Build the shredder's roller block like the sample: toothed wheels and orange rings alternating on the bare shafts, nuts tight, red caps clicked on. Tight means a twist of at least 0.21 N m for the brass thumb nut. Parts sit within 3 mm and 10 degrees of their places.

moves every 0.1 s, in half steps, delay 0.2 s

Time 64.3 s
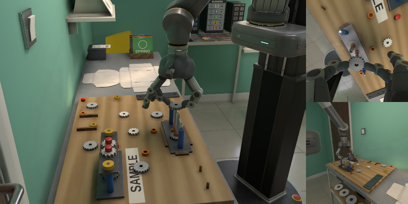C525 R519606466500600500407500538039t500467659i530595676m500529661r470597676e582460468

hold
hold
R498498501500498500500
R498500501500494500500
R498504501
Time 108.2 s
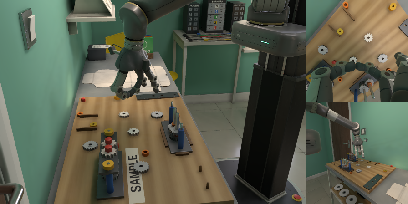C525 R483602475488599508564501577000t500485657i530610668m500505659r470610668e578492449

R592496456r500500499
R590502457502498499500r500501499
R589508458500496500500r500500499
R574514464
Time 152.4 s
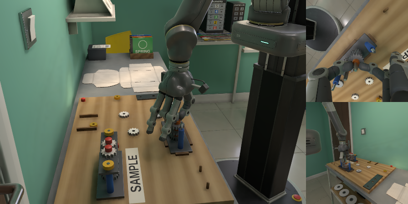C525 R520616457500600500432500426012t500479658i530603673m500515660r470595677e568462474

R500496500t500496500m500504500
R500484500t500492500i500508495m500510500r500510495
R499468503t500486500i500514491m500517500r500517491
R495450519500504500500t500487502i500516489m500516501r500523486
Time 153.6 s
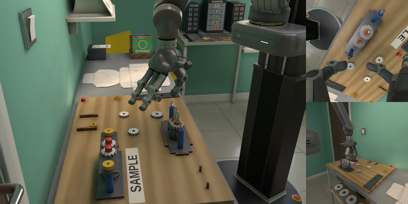C525 R511606481500600500422500438048t500463658i530625657m500534661r470623658e564453488

R477570558501510502500
R486560537500506500500
R495544519
R498522508501502502500
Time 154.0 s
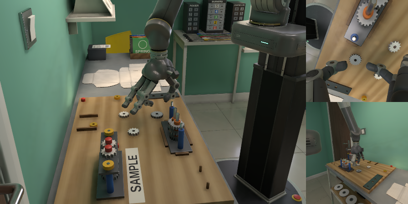C525 R505620496500600500416500445048t500463658i530625657m500535661r470624657e549462493

hold
hold
hold
R500500500
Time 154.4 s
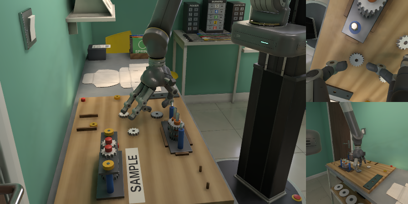C525 R504626499500600500415501447048t500463658i530625657m500535661r470625657e544466494

R500508500
R500520500
R500528500
R502528499
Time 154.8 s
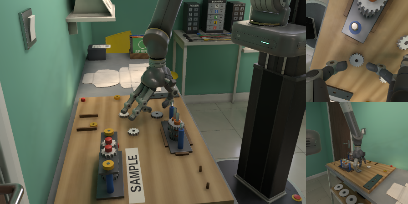C525 R504627499500600501415500447048t500463658i530625657m500535661r470625657e543467494

R502520499
R500508500
R500502500
hold
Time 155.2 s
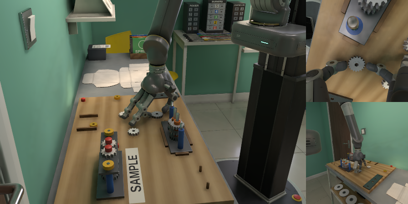C525 R504632499500600501415501447048t500463658i530625657m500535661r470625657e540471495

hold
Rt500505499m500496499
hold
Rm500496499
Rt500504500m500495500
Rt500506500m500495500
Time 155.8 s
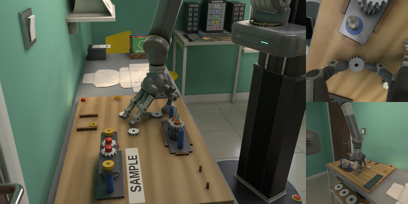C525 R504632499500600500415500447043t500466658i530625657m500532660r470625657e540471495

Rt500501500m500499500
Rt500504498i500498502m500494497r500497503
Rt500507497i500494505m500489495r500494505
Rt500509496i500491508m500486494r500493506
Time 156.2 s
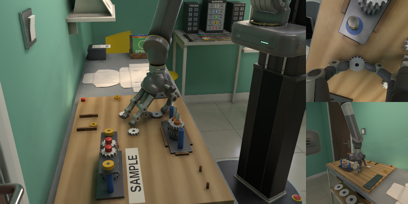C525 R504632499500600500415500447039t500468658i530625657m500530661r470625657e540471495

Ri500492507r500492506
R500500500t500510496i500492506r500492506
R500498500i500492506r500492506
R500486500i500494504r500492505
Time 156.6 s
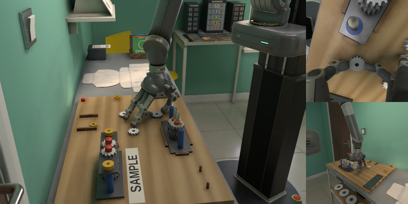C525 R504632499500600500415500447038t500468658i530617663m500530660r470618663e540471495

R500470500r500492505
R503448496r500492505
R506422490i500502499r500492505
R512410473r500492504
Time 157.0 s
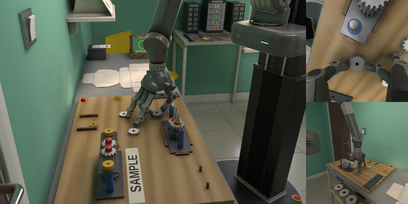C525 R504629499500600500415500447038t500469658i530606671m500530660r470608669e542468495

R520414454500502500500r500493503
R529432436500504500500
R536452421502506499500r500496502e571478459
R540472411501506497500e562492452
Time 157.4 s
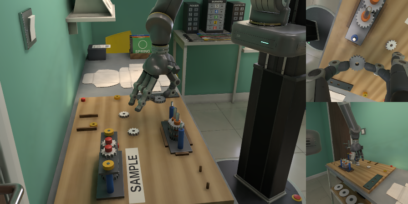C525 R507611493499600500415499447038t500469658i530606671m500530660r470598675e556456493

R541488409
R535500423500504500500
R525508445
R514508467
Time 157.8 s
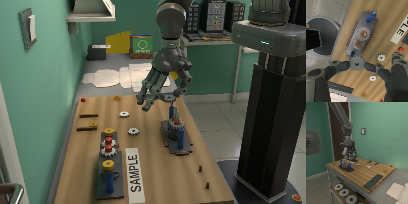C525 R515604474500600500413500451038t500469658i530607671m500530660r470594676e570453484

hold
hold
hold
hold
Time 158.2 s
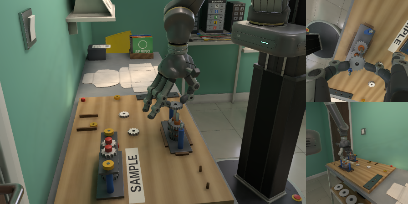C525 R519605466500600500412500452038t500469658i530607671m500530660r470594677e573454479

R500500500500504500500
R501500502500508500500
R501498502500510500500
R499498503500510500500
